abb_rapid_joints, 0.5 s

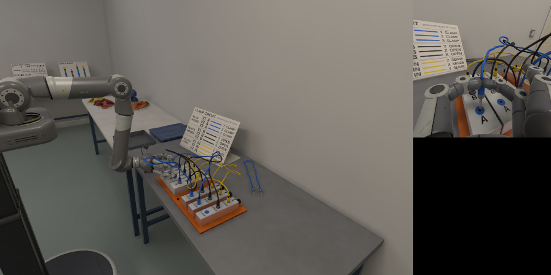R joints 7 85 -1 109 65 -124 139, 638 -181 980, 88 -47 -3, -47 -88 0, 0, tips 0 -13 158, 30 95 176, 0 9 160, -30 95 176. Torso joints 997. Base. Camera 97 -1154 1619, 57 72 -41, 79 -61 3
MoveAbsJ [6.6,84.7,-1.4,108.5,65.2,-124.4,139.5], vmax, fine, tool0;
g_MoveTo 0.0;
Set_thumb [0.0,-12.9,157.9];
Set_index [30.3,94.7,176.1];
Set_middle [0.0,9.1,160.4];
Set_ring [-30.3,95.0,176.4];
Set_torso [997.5];
Set_base [0.0,0.0,0.0];

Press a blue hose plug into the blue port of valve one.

MoveAbsJ [6.8,85.9,-1.1,108.3,66.2,-126.5,141.2], vmax, fine, tool0;
Set_thumb [0.0,1.7,148.0];
Set_index [30.3,94.4,176.2];
Set_middle [0.0,-15.4,142.8];
Set_ring [-30.3,94.7,176.5];
Set_base [-0.1,0.0,0.0];
